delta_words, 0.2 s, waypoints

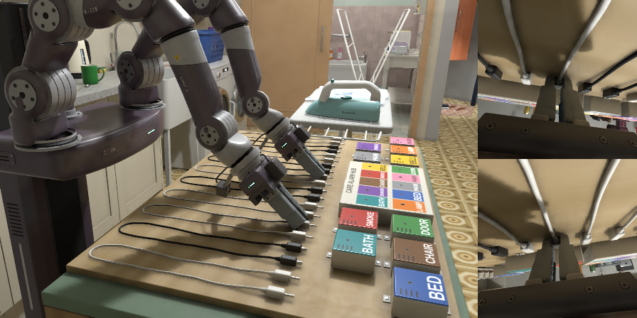R 110 360 709, 68 71 -21, 30 0 95, 12. L 193 360 952, 68 71 -20, 28 0 96, 12. Base. Camera 390, 0 32 95, 100 0 0

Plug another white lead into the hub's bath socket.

R left 24 up 87 away 12 tipnear 31 ccw 35 tipleft 8 close 12 L left 25 up 86 away 13 tipnear 31 ccw 33 tipleft 9 close 12 B500500500
